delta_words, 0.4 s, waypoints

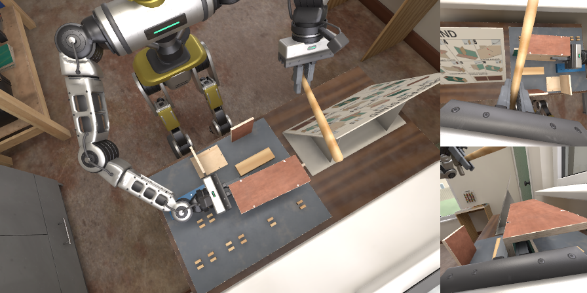R 39 684 139, 91 1 41, 41 0 -91, 8. L 176 491 336, 10 91 -41, -97 0 -23, 12. Base. Camera 806, -6 94 34, 100 6 0

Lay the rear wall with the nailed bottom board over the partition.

R left 104 up 52 near 25 tipaway 11 ccw 1 tipleft 5 close 8 L left 1 up 1 tipaway 0 close 12 B500500500
